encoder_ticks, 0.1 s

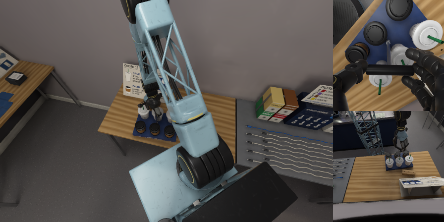R joints 2 46 -3 127 5 5 -10, 552 -46 264, 2 -3 -100, 100 2 2, 84, tips 0 -51 176, 30 40 177, 0 56 178, -30 39 177. Torso joints 839. Base. Camera 0 169 1176, 47 -26 -84, -49 -87 0
2067,2574,2013,3494,2108,2107,1935,84,0,-51,176,30,40,177,0,56,178,-30,39,177,839,0,0,2048

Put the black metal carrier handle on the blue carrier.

2058,2577,2003,3491,2167,2108,1998,70,0,-40,175,30,40,177,0,40,177,-30,39,177,839,0,0,2048
